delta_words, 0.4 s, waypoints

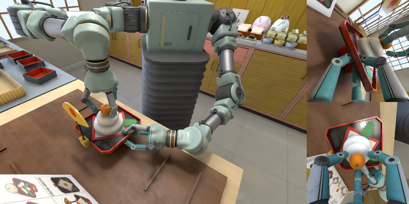R -142 350 386, 0 100 -1, 98 0 19, 55, tips 0 -36 147, 31 18 146, -31 18 147. L -79 437 348, -98 12 18, -12 -99 2, 1, tips 0 8 144, 7 -7 147, -2 -8 145. Base. Camera 515, 3 63 78, 100 -5 0

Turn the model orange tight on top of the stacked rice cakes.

R left 1 near 2 cw 26 close 1t500500500i500500500m500500500 L right 2 down 1 away 5 ccw 4 open 37t500472480i465523465m529523468 B500500500
